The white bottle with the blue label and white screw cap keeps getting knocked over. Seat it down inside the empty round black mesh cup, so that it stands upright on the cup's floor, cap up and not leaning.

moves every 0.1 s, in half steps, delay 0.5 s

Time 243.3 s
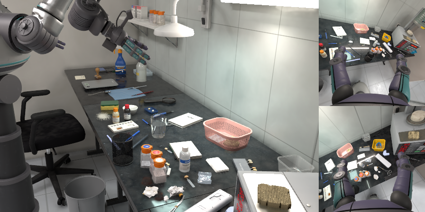C520 R492536451582556510504512401083t500450596i508549597m492549597e450481492 L412544538592539492504470405083t500550596i508451597m492451597e329507569

hold
R504510504t500504500i500496500m500496500
R511528512498498502500t500507500i500493500m500493500
R523550525498496504500t500510500i500490500m500490500
R531570535496496504500t500510500i500490500m500490500
R532582539496496504500t500508501i500498501m500498501
R532586543496494506500t500516501i500488501m500488501e544548510
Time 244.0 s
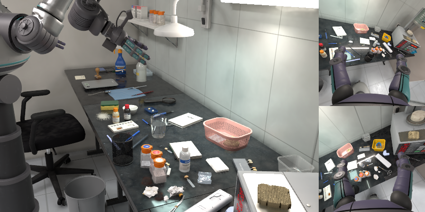C520 R492536451582556510504512401083t500450596i508549597m492549597e450481492 L412544538592539492504470405083t500550596i508451597m492451597e329507569

R532588545496494506500t500497499i500499499m500499499e541552514
R532588547496496506500t500497499i500499499m500499499e537554514
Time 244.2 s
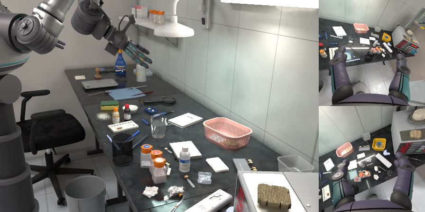C520 R494540453582557510505511401077t500455596i508544597m492544597e451482493 L412544538592538492504470405083t500550596i508451597m492451597e329507569

R530588547496496506500t500496499i500501499m500501499e534556511
R528590549496494506500t500510500i500491500m500491500e530558511
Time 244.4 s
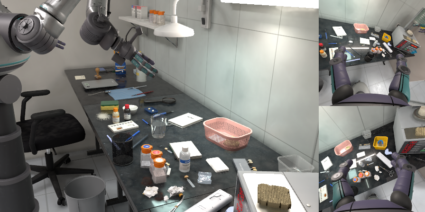C520 R497548457581558511506510401065t500461596i508538597m492538597e455485493 L412544538592539492504470405083t500550596i508451597m492451597e329507569

R524590551496494506500t500527495i500478497m500478497e526560511
R522588551496494506500t500504500i500498500m500498500e521562513
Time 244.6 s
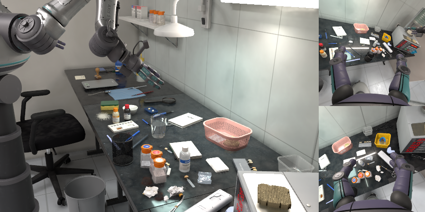C520 R501558462579560511508509401054t500469598i508534598m492534598e460490494 L412544538592539492504470405083t500550596i508451597m492451597e329507569

R522588551496494506500t500491500i500508500m500508500e517564517
R522588553496494506500t500485501
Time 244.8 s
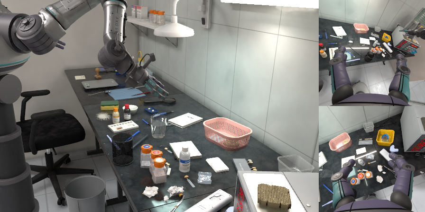C520 R505567467578562511509507401060t500464597i508535597m492535597e464496495 L412544538592539492504470405083t500550596i508451597m492451597e329507569

R518588555496494506500
R516586553496494504500
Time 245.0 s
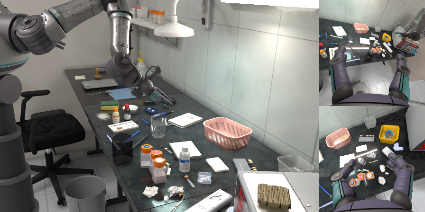C520 R507577472576564512511506401050t500469597i508530597m492530597e467502497 L412545538592539492504470405083t500550596i508451597m492451597e329507569

R512578549496496504500
R508566542498496504500e491560520 Le500498500
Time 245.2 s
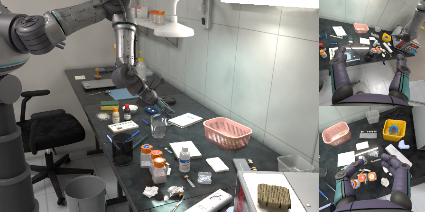C520 R510587478574566513513504401035t500478596i508524597m492524597e470508498 L412544538592539492504470405083t500550596i508451597m492451597e329507569

R507550532498496504500
R505534522
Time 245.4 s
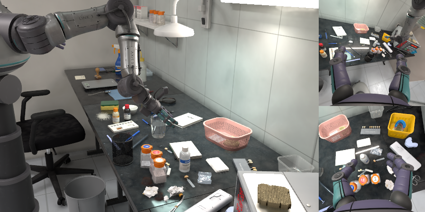C520 R512594482573567513515503401051t500469597i508531597m492531597e471516500 L412544538592539492504470405083t500550596i508451597m492451597e329507569

R503518512
hold
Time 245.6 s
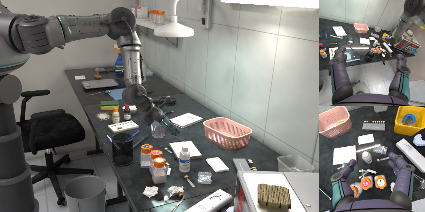C520 R514606489572569513517501401056t500466596i508534597m492534597e472523501 L412544538592539492504470405083t500550596i508451597m492451597e329507569

hold
hold
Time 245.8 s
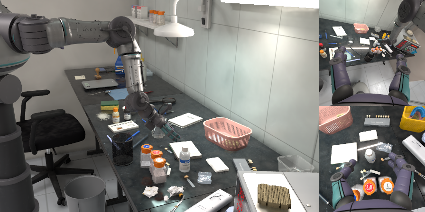C520 R515613494570570514518501402057t500466596i508534597m492534597e471530504 L412544538592538492504470405083t500550596i508451597m492451597e329507569

hold
R510510500498500506500t500503500i500498500m500498500
